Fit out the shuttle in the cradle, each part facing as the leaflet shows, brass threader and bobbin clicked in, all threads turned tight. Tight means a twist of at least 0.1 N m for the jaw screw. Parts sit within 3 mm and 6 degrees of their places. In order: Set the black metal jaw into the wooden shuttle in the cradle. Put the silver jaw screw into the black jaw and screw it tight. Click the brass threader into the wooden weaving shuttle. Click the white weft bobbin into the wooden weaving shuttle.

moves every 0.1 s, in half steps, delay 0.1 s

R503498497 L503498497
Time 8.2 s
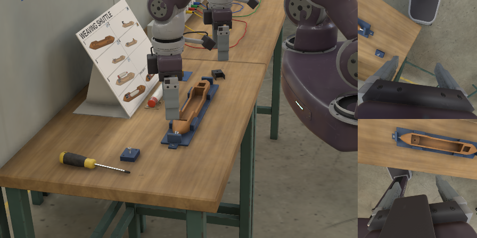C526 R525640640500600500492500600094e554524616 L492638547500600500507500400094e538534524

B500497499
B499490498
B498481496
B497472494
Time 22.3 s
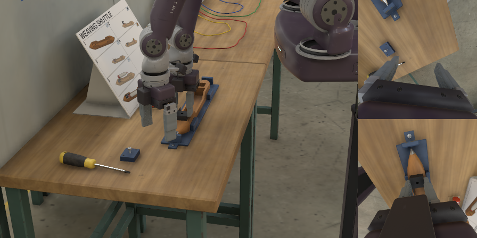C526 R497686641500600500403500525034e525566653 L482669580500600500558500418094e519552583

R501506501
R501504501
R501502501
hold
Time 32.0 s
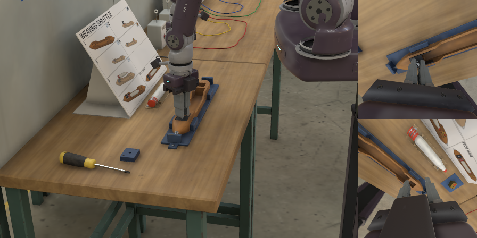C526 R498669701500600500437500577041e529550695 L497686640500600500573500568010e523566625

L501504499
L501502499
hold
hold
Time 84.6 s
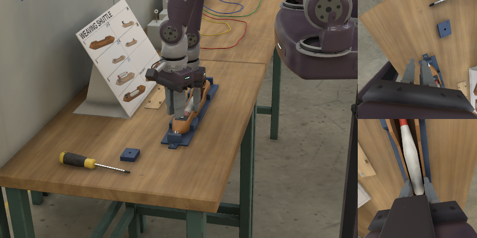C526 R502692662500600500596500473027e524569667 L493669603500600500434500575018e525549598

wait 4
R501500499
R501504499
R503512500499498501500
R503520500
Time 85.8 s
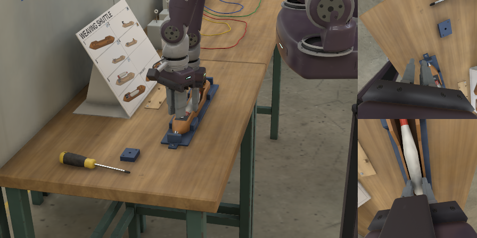C526 R502692662499600500597501474026e523569667 L494668604500600500434499575018e525550598

R503514500
R503504500
R503500500
R503496500
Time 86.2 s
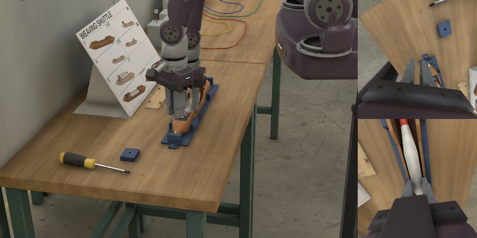C526 R502692662499600500597501474026e524569667 L493669603500600500434500575018e525550598

hold
hold
hold
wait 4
R503494500
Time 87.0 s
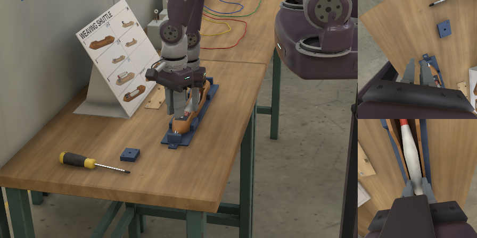C526 R502692662500600500597500474026e524569667 L493669603500600500434500575018e525549598

hold
R501496501
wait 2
R503494500
R503492500
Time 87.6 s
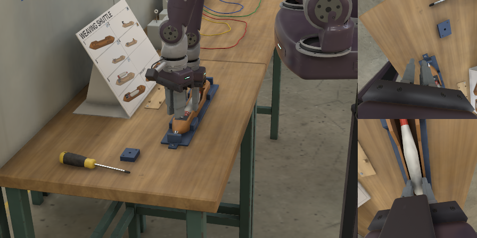C526 R502692662500600499597500474026e524569667 L493669604500600500434500575018e525549598

hold
hold
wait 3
R501498501
R501500501501500499510
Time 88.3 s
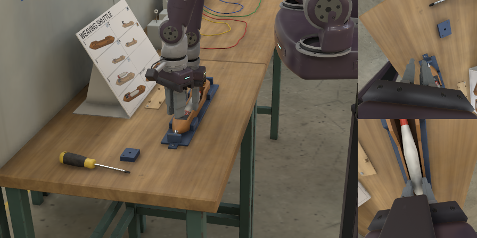C526 R502692662500600499597500474026e524568667 L493669604500600500434500575018e525549598

R503498500501500499508
hold
hold
hold
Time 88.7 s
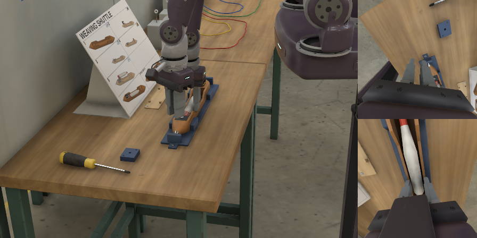C526 R502692662500600500597500474034e524568667 L493669603500600500434499575018e525549598

hold
hold
hold
R501500501
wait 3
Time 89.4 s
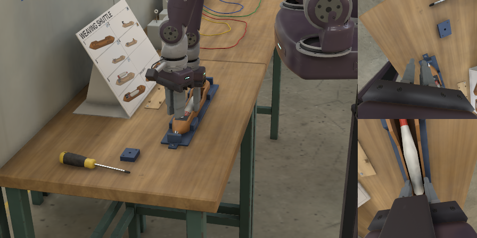C526 R502692662500600500597500474034e524569667 L493669603500600500434500575018e525549598

R503474500
R506446500
R516422504
R527408507
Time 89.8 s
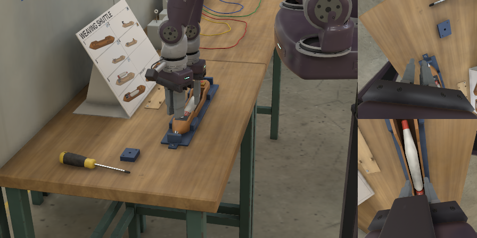C526 R503684662500600500597500474034e526563667 L493669603500600500434500575018e525549598

R541406509
R550416512
R544434509
R533454507
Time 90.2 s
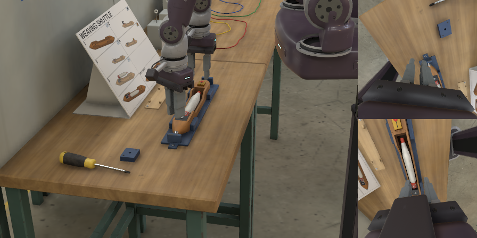C526 R511665665499600500597501474034e537545670 L493669603500600500434500575018e525549598

R520474505
hold
hold
hold
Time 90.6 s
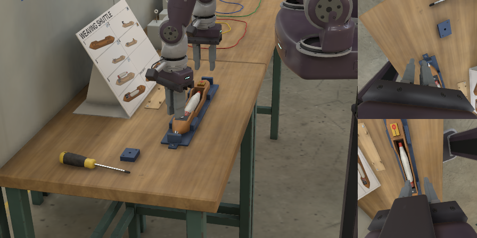C526 R515661666500600500597500474034e542540672 L493669604500600500434500575018e525549598

hold
hold
hold
hold
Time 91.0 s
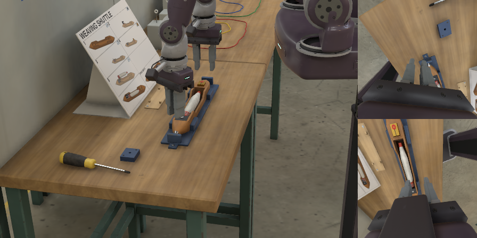C526 R515661665500600500597500474034e542540672 L493669604500600500434499575018e525549598

hold
hold
hold
hold
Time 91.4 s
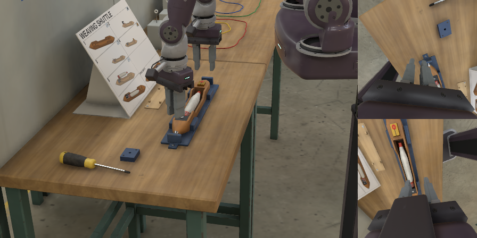C526 R515661665500600500597500474034e542540672 L493669604500600500434500575018e525549598

done
